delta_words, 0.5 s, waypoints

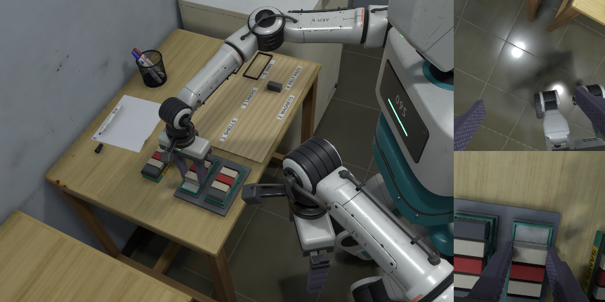R -195 988 689, 0 100 0, -88 0 47, 46. L 64 736 340, 0 100 0, -13 0 99, 128. Base. Camera 1036, -8 79 61, 99 10 0

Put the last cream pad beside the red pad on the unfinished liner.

R right 0 open 15 B500500500
